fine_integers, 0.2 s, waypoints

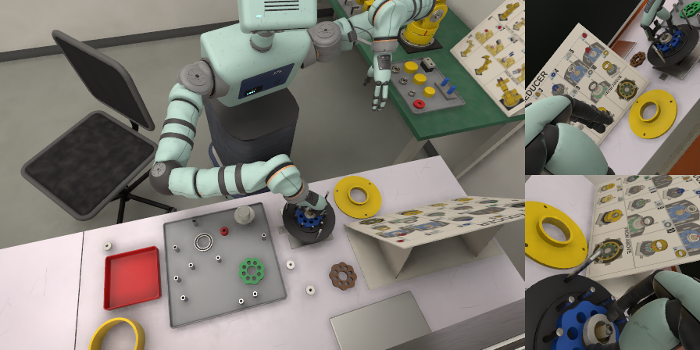R 611 -83 98, 2 -1 -100, 68 73 0, 17, tips 13 19 105, 13 58 105, 5 38 53. L 419 210 241, 0 0 -100, -94 33 0, 81, tips 13 10 103, 18 -89 104, 3 -90 105. Base. Camera 827 -345 832, -45 23 -86, 45 90 1
61141,-8267,9848,11371,29092,-75,1651,1313,1888,10461,1332,5827,10509,539,3772,5272,41925,20995,24105,-18114,25656,-75,8060,1275,1032,10332,1781,-8902,10426,343,-8951,10525,0,0,0

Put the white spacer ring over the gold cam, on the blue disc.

61054,-8322,9782,11374,29092,-72,129,1410,3020,10231,1439,4812,10271,538,3723,5338,41935,20982,24101,-18111,25652,-69,8060,1275,1032,10332,1781,-8902,10426,343,-8951,10525,0,0,0
